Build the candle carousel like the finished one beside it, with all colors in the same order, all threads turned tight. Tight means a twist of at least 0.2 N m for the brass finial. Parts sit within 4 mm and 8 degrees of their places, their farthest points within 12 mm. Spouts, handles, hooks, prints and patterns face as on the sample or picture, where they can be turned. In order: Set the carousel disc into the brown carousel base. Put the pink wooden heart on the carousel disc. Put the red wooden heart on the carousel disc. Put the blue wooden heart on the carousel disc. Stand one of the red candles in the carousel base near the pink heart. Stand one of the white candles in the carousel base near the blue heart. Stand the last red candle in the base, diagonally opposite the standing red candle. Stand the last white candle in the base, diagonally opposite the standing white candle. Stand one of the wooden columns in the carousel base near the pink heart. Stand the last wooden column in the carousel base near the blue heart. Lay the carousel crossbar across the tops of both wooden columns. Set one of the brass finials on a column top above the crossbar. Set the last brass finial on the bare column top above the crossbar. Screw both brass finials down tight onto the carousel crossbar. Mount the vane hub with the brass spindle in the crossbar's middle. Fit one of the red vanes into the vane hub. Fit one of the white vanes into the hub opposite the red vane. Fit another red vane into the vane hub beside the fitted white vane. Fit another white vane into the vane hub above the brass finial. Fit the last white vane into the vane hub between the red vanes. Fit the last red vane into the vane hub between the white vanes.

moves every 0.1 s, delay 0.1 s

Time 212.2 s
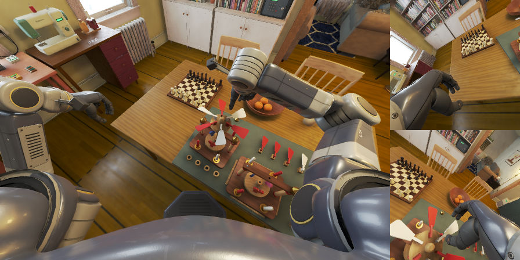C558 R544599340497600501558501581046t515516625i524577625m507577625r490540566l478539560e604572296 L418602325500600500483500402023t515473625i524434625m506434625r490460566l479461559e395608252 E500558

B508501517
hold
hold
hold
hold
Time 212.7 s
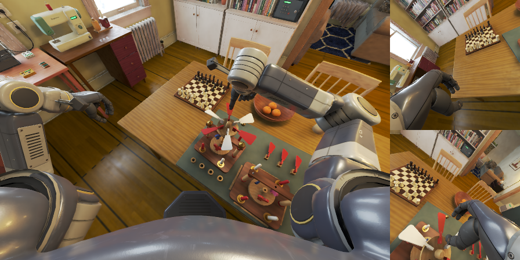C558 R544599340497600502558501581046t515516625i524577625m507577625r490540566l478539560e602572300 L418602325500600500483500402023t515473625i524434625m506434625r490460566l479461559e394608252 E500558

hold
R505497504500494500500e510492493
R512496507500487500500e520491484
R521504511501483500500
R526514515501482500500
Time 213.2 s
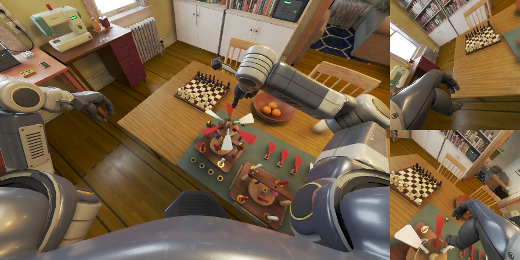C558 R547599342497600501548501588046t515516625i524577625m507577625r490540566l478539560e607570296 L418603325500600500483500402023t515473625i524434625m506434625r490460566l479461559e394608252 E500558

R529522518500481500500
R530526520500481499500
R531527520501481499500e518515467
R531527520501481500500
R530527520501481500500
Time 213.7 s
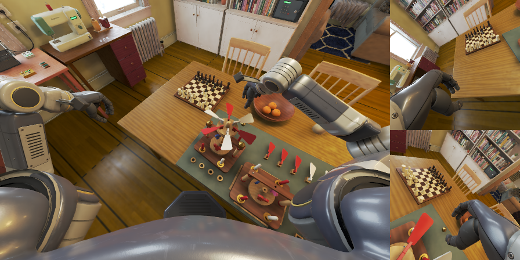C558 R563612353498600500514501599046t515516625i524577625m507577625r490540566l478539560e619577279 L418602325500600500483500402023t515473625i524434625m506434625r490460566l479461559e394608252 E500558

R530528519501481500500
R528530518501481500500
R525533517501481500500
R520537513501481499500e497512496
R514540509501481499500e495513498
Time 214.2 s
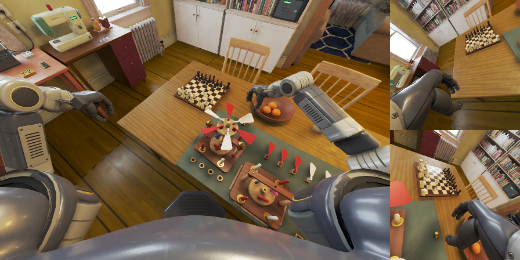C558 R577629364498600500478500598046t515516625i524577625m507577625r490540566l478539560e621586269 L418602325500600500483500402023t515473625i524434625m506434625r490460566l479461559e394608252 E500558

R508543505501481499500
R504544501501481499500
R501544499501481499500
R500541499501480500500
R500535499500480499500
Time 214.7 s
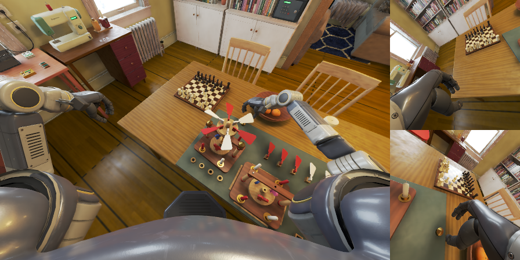C558 R581653366499600500445500584046t515516625i524577625m507577625r490540566l478539560e616595270 L418602325500600500483500402023t515473625i524434625m506434625r490460566l479461559e394608252 E500558

R500528499501481499500
R499520499501484499500e490504513
R499514499501487500500e493500512
R500506499500492500500e495499508
hold
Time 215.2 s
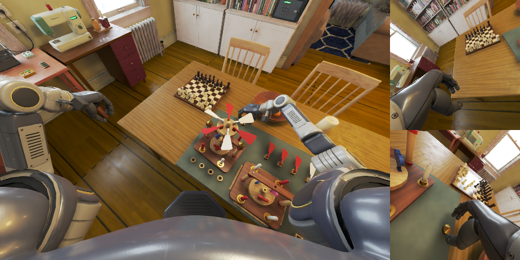C558 R581665366499600500423499564046t515516625i524577625m507577625r490540566l478539560e610600276 L418602325500600500483500402023t515473625i524434625m506434625r490460566l479461559e394608252 E500558

R500499499
hold
R500500499t500506500i500496500m500496500
R501503499t500507500m500495500
R502508499501500499500t500506500i500496500m500495500
R501514499t500505500i500496500m500495500
R501518499t500504500i500496500m500495500
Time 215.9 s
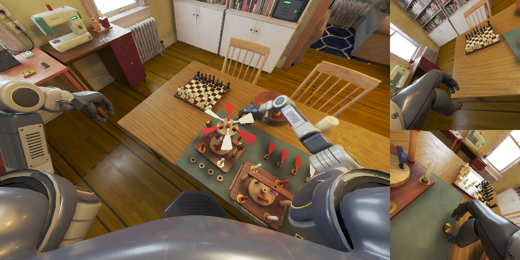C558 R581667366500600500423500563036t515523625i524573625m507573625r490540566l478539560e609601276 L418602325500600500483500402023t515473625i524434625m506434625r490460566l479461559e394608252 E500558

R501515499t500505500i500496500m500495500
R500509499t500505500i500496500m500495500
R499504499t500505500i500496500m500495500
Rt499500500i500496500m500495500
Ri500496500m500500499
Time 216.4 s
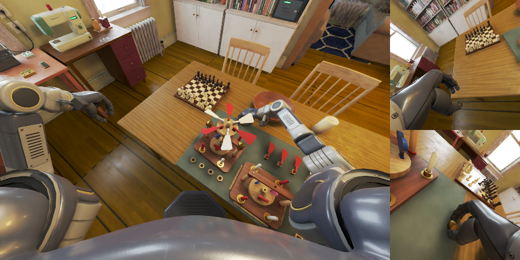C558 R581674366500600500423500563023t515528625i524567625m506565626r490540566l478539560e606603277 L418602325500600500483500402023t515473625i524434625m506434625r490460566l479461559e394608252 E500558

Ri500496500m500501499
Ri500495500
Rt501506499i500499500m500497500
Rt502511497i499499499m500495499r500501498l501501498
R500499499t502509498r500500497
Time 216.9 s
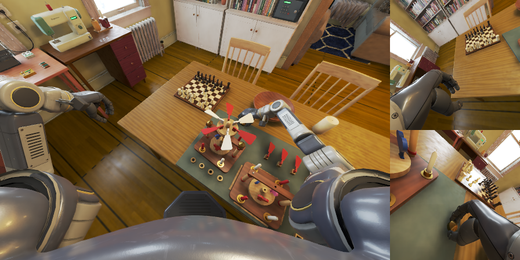C558 R581674366500600500423500563022t514527625i524563626m507565625r490540566l478539560e606603277 L418602325500600500483500402023t515473625i524434625m506434625r490460566l479461559e394608252 E500558

R500497499t501508498i499497499r500500497l501500497
R500494499t500508498i499496499r500500497l500500498
R500490499r500500497l500500498
R500488499r500500497l500500498
R500488499
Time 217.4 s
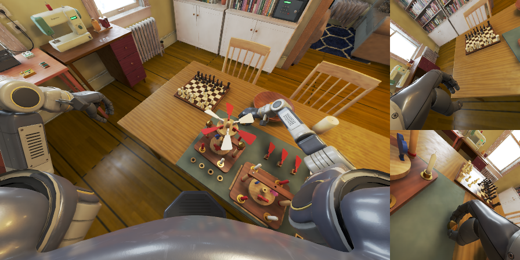C558 R581672366500600500423500563021t515529624i523564625m507564625r490540561l479540556e607603277 L418602325500600500483500402023t515473625i524434625m506434625r490460566l479461559e394608252 E500558

R500489499t501509498i500495499m499495499r500501497l501501498
R500493499t501510497m499494498l501501498
Rt501511497i499494498r500501498l500501498
Rr500501498l500501498
hold
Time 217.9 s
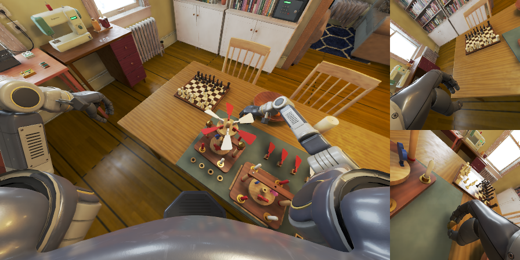C558 R581668366500600501423500563020t515529624i524564625m506564625r490541558l479541553e608602276 L418602325500600500483500402023t515473625i524434625m506434625r490460566l479461559e394608252 E500558

Rr499501499l500501499
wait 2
R499498499
hold
R500499499
hold
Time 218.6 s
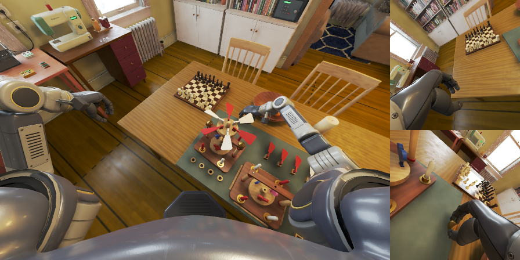C558 R581668366500600500423500563020t515529624i523564625m506564625r490542556l478542551e608602276 L418602325500600500483500402023t515473625i524434625m506434625r490460566l479461559e394608252 E500558

hold
R500497499e501495503 L500498499
R500493499e502490502 L500494499e500494501
R500487499t500511497r500501499e500486502 L500487498e500488501
R499481499e499482502 L500481498e500482501
R500476499e500478501 L500476499e499477502
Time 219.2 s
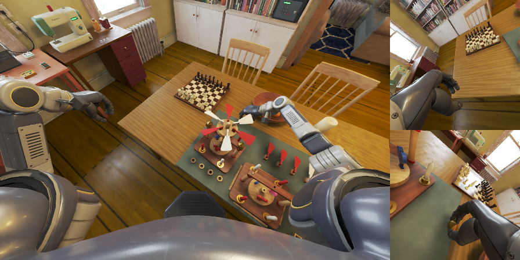C558 R581668366500600500423500563020t515529624i523564625m506564625r490542556l478542551e609601276 L418602325500600500483499401023t515473625i524434625m506434625r490460566l479461559e394608252 E500558

R500472499e501477501 L500473499e497474504
R500474499e500478501 L500475499e498476503
R500478499e499479502 L500479499e500479501
R500480499e499479502 L500480499e500480500
R500479499e499479502 L500479499e500479501
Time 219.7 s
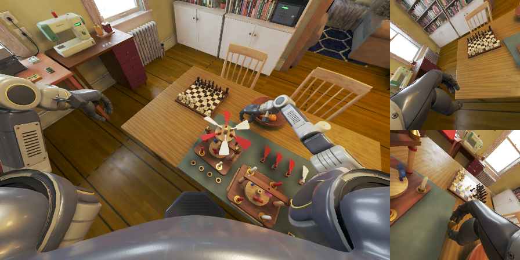C558 R581666366500600500423500563020t514529624i523564625m506564625r490543556l478542551e609600276 L418600325500600500483500402023t515473625i524434625m506434625r490460566l479461559e393607253 E500558

R500478499e499479501 L500479499e500479501
R500478499e499479501 L500479498e500480501
R500479499e499480502 L500480498e500480500
R500480499m500494497e499480502 L500480499e500480500
R500480499e499480502 L500480499e500480501
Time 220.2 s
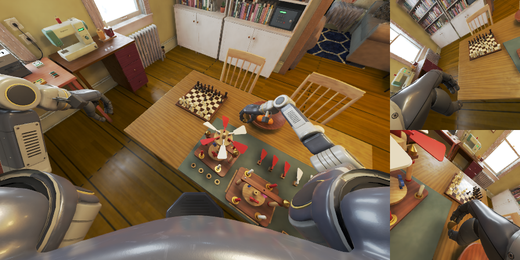C558 R581666366500600500423500563020t514529624i523564625m506564625r490543556l478542551e609600276 L418600325500600500483500402023t515473625i524434625m506434625r490460566l479461559e393607253 E500558

R500480498e499480501 L500480499e501481501
R500479498e499479501 L500479499e501480501
R500480499e498479502 L500481498e501480499
R500485499e497481503 L500485498e503483497
R500491499e498488502 L500491499e502490498
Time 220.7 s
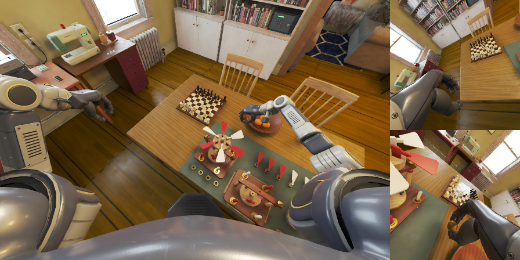C558 R581667366500600500423500563020t514529624i523563625m506564625r490543556l478542551e609600276 L418601325500600500483500402023t515473625i524434625m506434625r490460566l479461559e393607253 E500558

Re499496502
hold
hold
hold
L500499498
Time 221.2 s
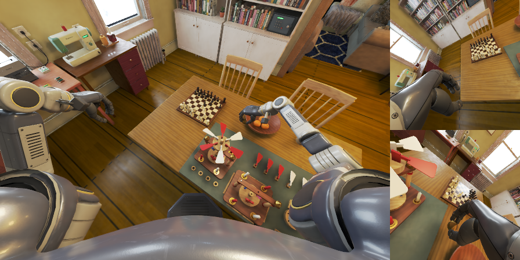C558 R581668366500600500423500563020t514529624i523563625m506564625r490543556l478542551e609601276 L418602325500600500483500402023t515473625i524434625m506434625r490460566l479461559e394608252 E500558

B499499497
B495496489
B490491476
B484487462
B479483450
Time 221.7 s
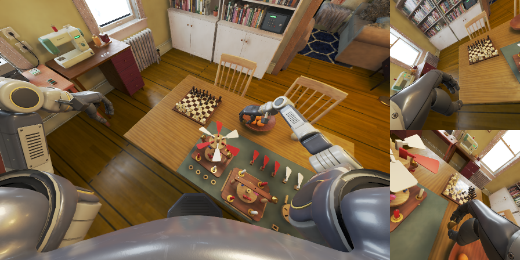C558 R582668365501600500423501563020t514529624i523563625m506564625r490543556l478542551e609601277 L419603325500600499483499402023t515473625i524434625m506434625r490460566l479461559e394608250 E500558

B475479441
B473477433
B470476428
B469475426
B469475427
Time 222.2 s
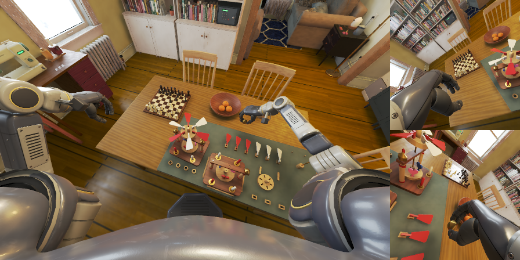C558 R581668365500600500423500563020t514529624i523563625m506564625r490543556l478542551e605601280 L418602325500600499483499402023t515473625i524434625m506434625r490460566l479461559e391608250 E500558

B471477430
B473479436
B477481444
Rt500510498 B481484454
B486488466
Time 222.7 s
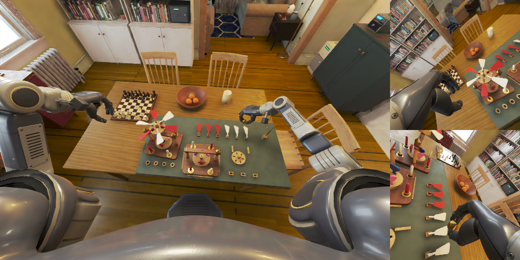C558 R581668366500600501423500563020t514529624i523563625m506564625r490543556l478542551e606601280 L418602325499600500483500402023t515473625i524434625m506434625r490460566l479461559e391608252 E500558

B492493479
hold
hold
hold
hold
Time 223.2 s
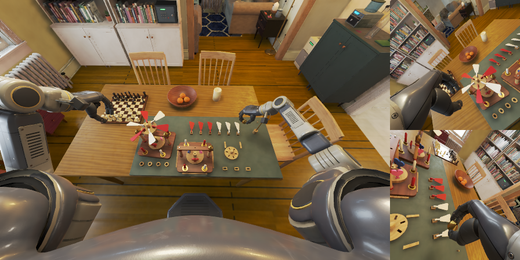C558 R581668366500600500423500563020t514529625i523563625m506564625r490543556l478542551e608601277 L418602325500600499483499401023t515473625i524434625m506434625r490460566l479461559e394608252 E500558

hold
hold
hold
hold
hold
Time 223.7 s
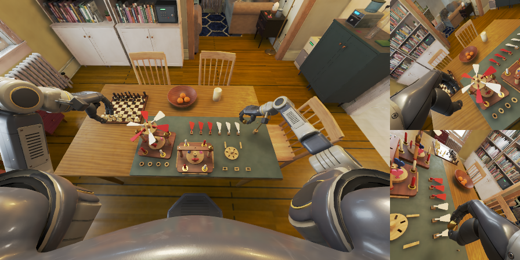C558 R581668366500600501423500563020t514529625i523563625m506564625r490543556l478542551e608601276 L418602325500600500483500401023t515473625i524434625m506434625r490460566l479461559e393608252 E500558

hold
R493493496500501500500
R484487491501503500500t502511497
R472487486501503500500
R461491482500503500500
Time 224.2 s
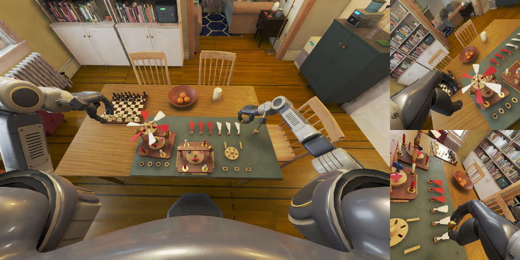C558 R576665364500600501424500565020t514529625i523563625m506564625r490543556l478542551e610601274 L418602325500600500483500402023t515473625i524434625m506434625r490460566l479461559e394608252 E500558

R453495480500504500500e502503492
R449498479501504501500e500503495
R448500478501503501500
R448500477500504501500
R448500477500504501500
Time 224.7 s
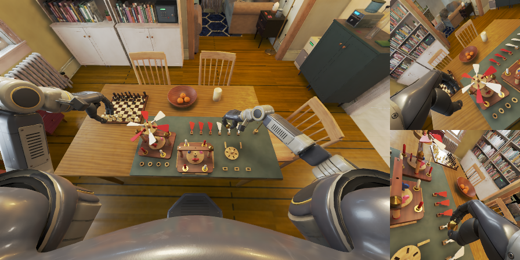C558 R550663353500600502428498570020t514529624i523563625m506564624r490543556l478542551e611603269 L418602325500600500483500402023t515473625i524434625m506434625r490460566l479461559e394608252 E500558

R448500477500504500500
R448500478500504500500
R448500478501504500500
R449500478501504500500e474519507
R449500478501503501500
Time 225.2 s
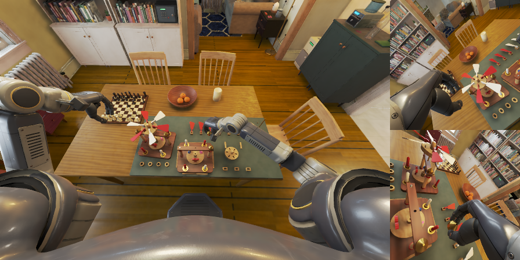C558 R521664341500600503434498575020t514529624i523563625m506564624r490543556l478542551e601613271 L418602325500600500483500402023t515473625i524434625m506434625r490460566l479461559e394608252 E500558

R449500478501503501500
R449501478501504500500
R450502478501504500500e464513510
R453504479500504500500e466509511
R461506483500504501500e470507507
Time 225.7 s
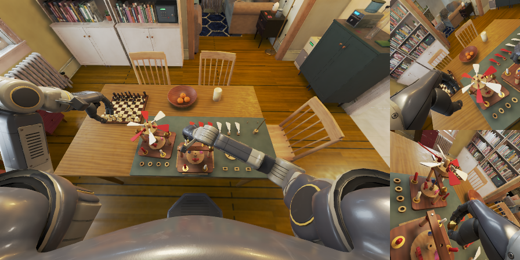C558 R493664330500600504439497579020t514529624i523563625m506564624r490543556l478542551e583622275 L418602325500600500483500402023t515473625i524434625m506434625r490460566l479461559e394608252 E500558

R470509486501503501500e475506503
R482512491501503500500e484505500
R492512495501503501500e491504498
R498507498
hold
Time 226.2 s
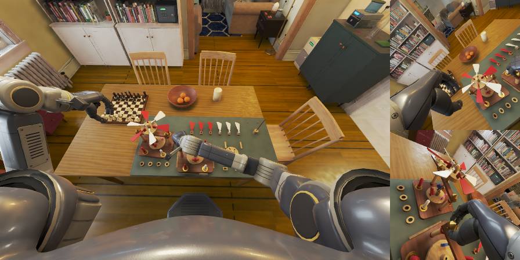C558 R481670325499600505444496583020t514529624i523563625m506564624r490543556l478542551e572625276 L419602325500600500483500402023t515473625i524434625m506434625r490460566l479461559e394608252 E500558

hold
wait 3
R502499499
hold
hold
hold
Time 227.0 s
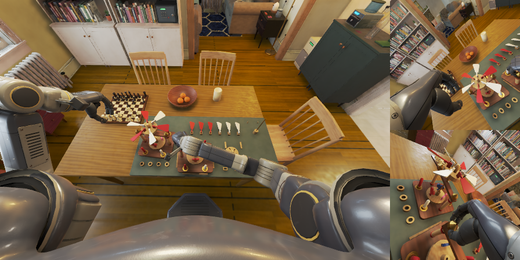C558 R481670325499600505444495583020t514529624i523563625m506564624r490543556l478542551e572625276 L418602325500600500483500402023t515473625i524434625m506434625r490460566l479461559e394608252 E500558

R502503500499500499500
R502506501
R502506501499500499500
R501505499
R501503499
R501502498
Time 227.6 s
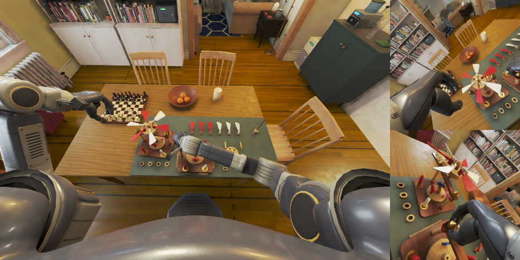C558 R482673326500600503444497583020t514529624i523563625m506563624r490543556l478542551e572625276 L418602325500600500483500402023t515473625i524434625m506434625r490460566l479461559e394608252 E500558

hold
hold
R501497498
R501492498
R501492499t500511497
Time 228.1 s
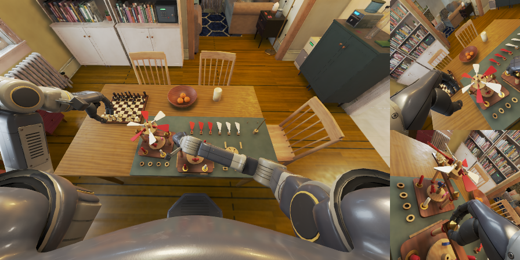C558 R482673326500600503444498583020t514529624i523563625m506563624r490543556l478542551e571625276 L418602325500600500483500402023t515473625i524434625m506434625r490460566l479461559e394608252 E500558

hold
hold
hold
R501502499
R500505499501500500500
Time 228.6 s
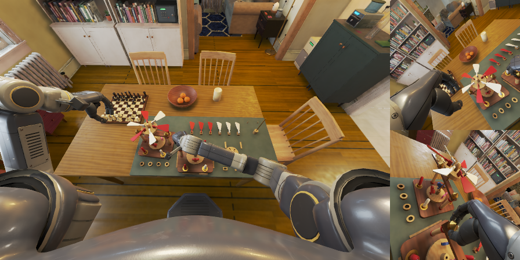C558 R482671326500600503444498583020t514529624i523563625m506563624r490543556l478542551e572625277 L418602325500600500483500402023t515473625i524434625m506434625r490460566l479461559e394608252 E500558

R500505498
R501504498
R502503499
R501502499
hold
